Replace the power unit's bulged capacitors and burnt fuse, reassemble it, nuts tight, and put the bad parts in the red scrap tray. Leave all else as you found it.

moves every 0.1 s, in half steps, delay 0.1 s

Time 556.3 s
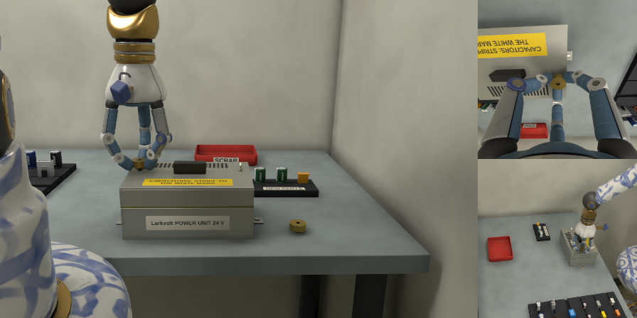C515 R461543407500600500408500540019t500483646i516509647m486508646e441431346

R500498500498386501500
R499498498500392500500
R499498498500432500500
hold
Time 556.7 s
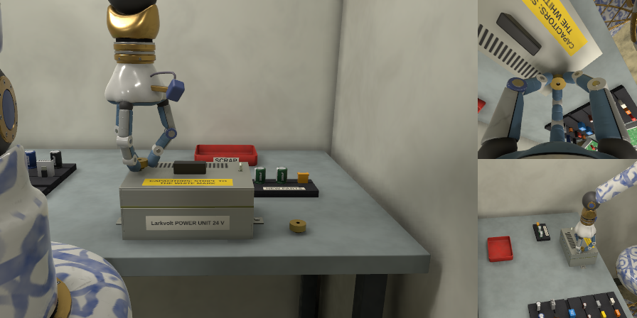C515 R461543407500600500407500462019t500483646i516509647m485508647e444430346

hold
Rt500510495i486491492m515495492
Rt500508496i488493494m512496494
R501498497500504500500t500503499i496497498m504499498
R502498499500512500500t500499500i501500500m499500500
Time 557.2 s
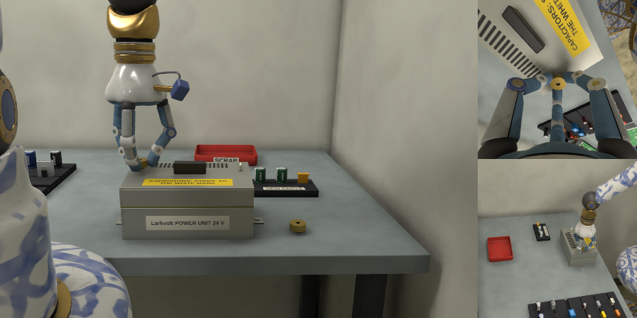C515 R461543407500600500409500459019t500483646i516509647m485508647e444430346

R500498500500548500500t500499500i501501500m499500500
R500500500502586499500t500498500i501501500m499500500
R499500498502604499500t500498500i501502500m499501500e485502502
R500500500500606500500t500496500i503503500m496503500
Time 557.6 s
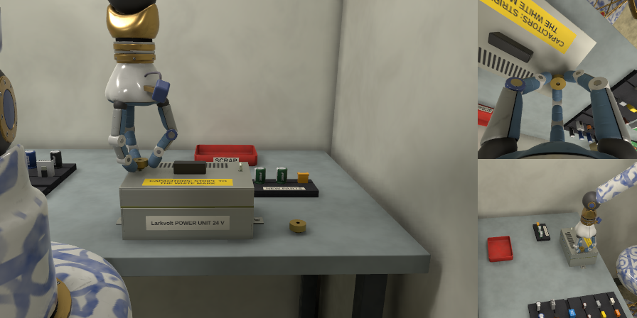C515 R461543407500600500400500503024t500481647i519510647m483510647e443430346

R500500500500606500500m495503499
R500500500500606500500t500497500i502501500m497502500
R500498500500606500500
R500498500500606500500
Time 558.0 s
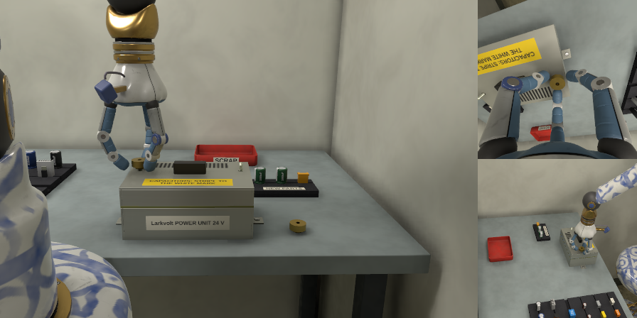C515 R461543407500600500433500574032t500477647i521513647m479512647e441431346

R500500500500606500500
R500500500500606500500e481504504
R500500500502606499500
R500500500502606499500
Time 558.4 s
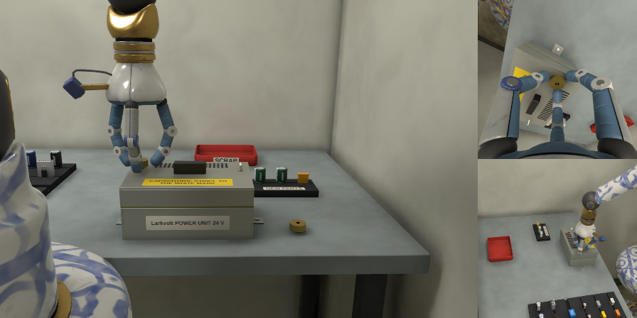C515 R461543407500600500507500600033t500476647i521513647m479512647e438431347

R502500499501604502500
R500500500501604502500e474504507
R500498500500606500500
R500498500500606500500
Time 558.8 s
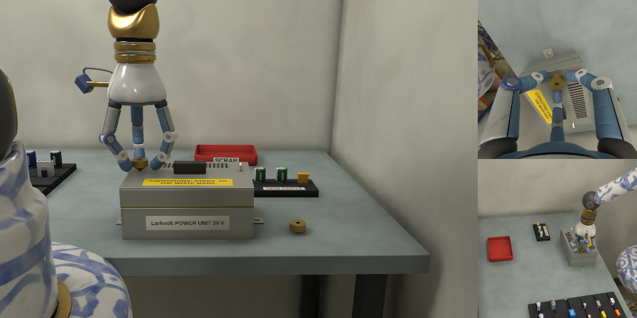C515 R461543407500600500577500564033t500476647i521513647m479512647e433432348

R500500500500606500500
R500500500502606499500e462514510
R500500500502606499500
R499500498500598500500
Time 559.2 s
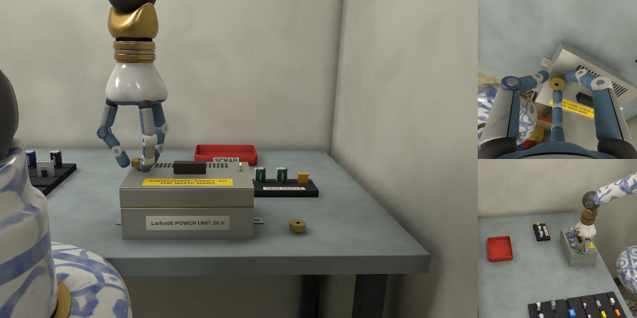C515 R461543407500600500599500489033t500476647i521513647m479512647e426434350

R500500500500560500500
R500500500500520500500
hold
hold
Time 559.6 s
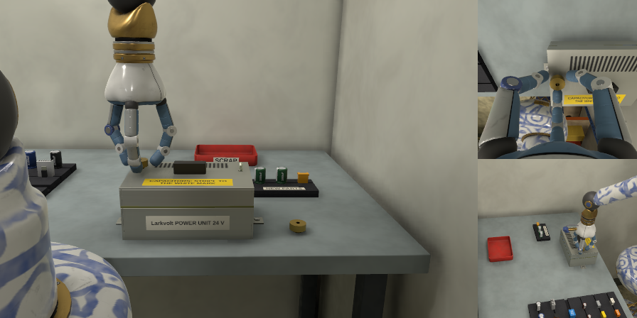C515 R461543407500600500588500453033t500476647i521513647m479512647e421437352

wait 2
Rt500506500i495497500m505497500
hold
R501500502500498500500t500506500i495497500m505497500
R501500502500488500500t500501499i495496499m505497499
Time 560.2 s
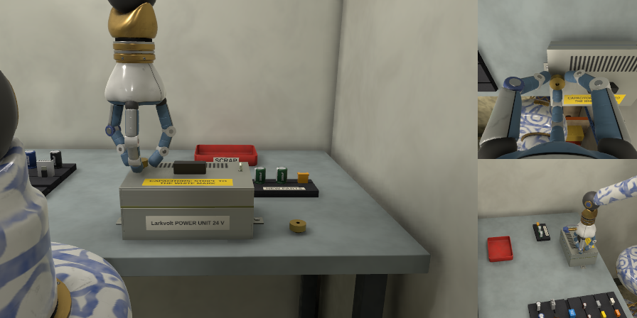C515 R461543407500600500589500454025t500480647i518511647m482511647e421436352

R502500499499448498500t500500499i495497499m501499499
R502500499500408500500t500503499i498499499m503498499
R501500502500392500500t500508497i493495496m510496496
R500498500500388500500t500513495i488491492m516493492e534488490
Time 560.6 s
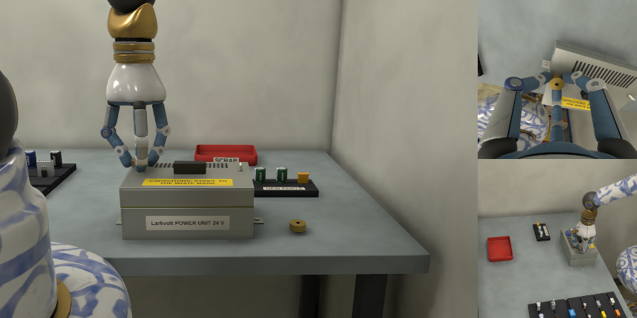C515 R461543407500600500599500489022t500480647i515510647m482509647e426434350

R500498500500386500500t500516493i485488490m518491490
R500498500498386501500t500515493
R500498500498388501500i486488491m516490491
R500500500500388500500
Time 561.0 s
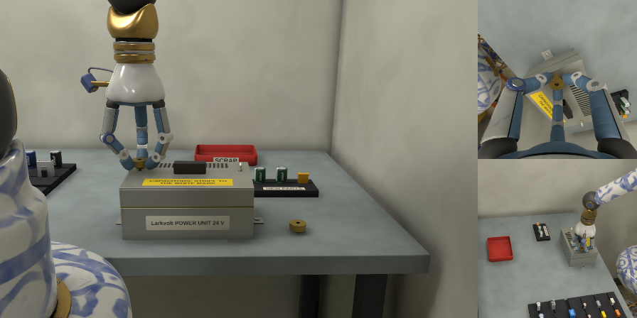C515 R461543407500600500573500568019t500482647i514509646m486509646e433432348

R500500500500388500500m515490491
R500498500500386500500
R500498500500386500500
R502500499500388500500e508500498
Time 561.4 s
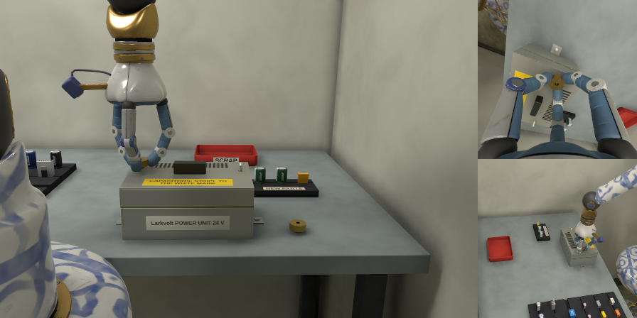C515 R461543407500600500496500600019t500482647i514509646m486509646e439431347

R502500499497388499500
R500500500499388498500m514489492
R501500502500388500500
R503498501500386500500
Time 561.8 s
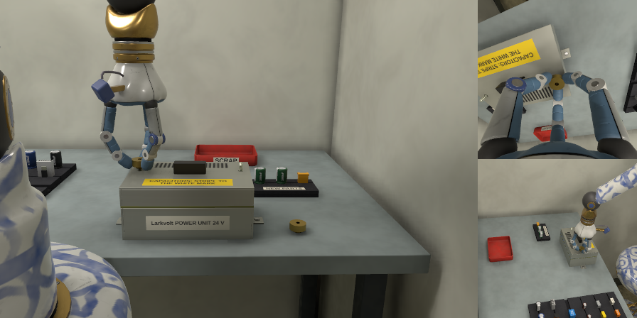C515 R461543407500600500422500562019t500482647i514509646m486509646e441431346

R503498501498386501500
R503498501500388500500
R503496501500388500500i486487491m513488492
R503496501500394500500
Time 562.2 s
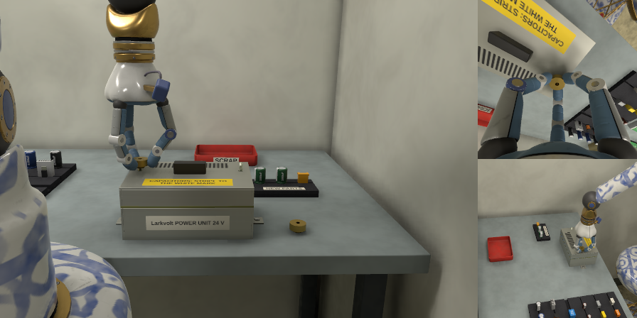C515 R461543407500600500402500481019t500482646i514509646m486510646e444430345

R501498502500434500500
R501498502500478500500
hold
hold
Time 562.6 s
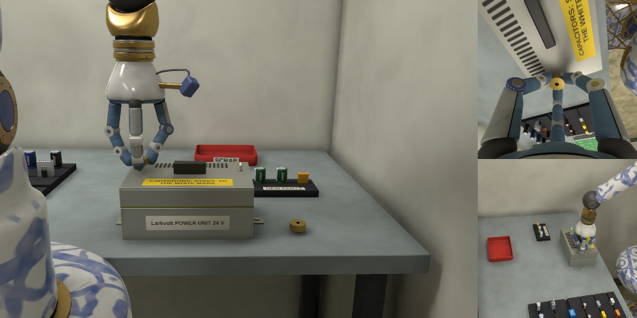C515 R461543407500600500423500436019t500482647i514509646m485509647e445430345

R503486501
R500476500502506499500
R487472493502534499500
R472474483500568500500t500513495i489488493m511490493
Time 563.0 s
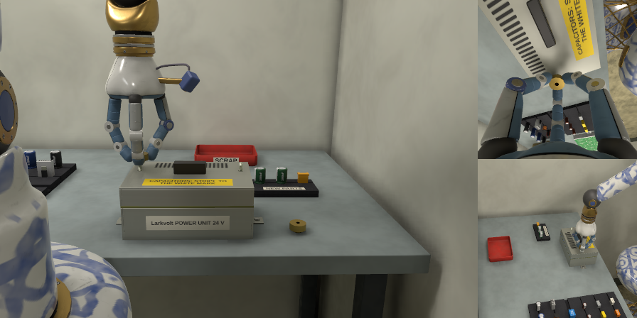C515 R461540407500600500423500437019t500482647i514509646m485509647e445430343

R459490472500588500500t500511495i491490494m509491494
R452510467500598500500t500513494i489489493m511490493
R450524468501602502500t500515493i487488492m512489493
R453534469501602502500t500516492i487488491m513489492
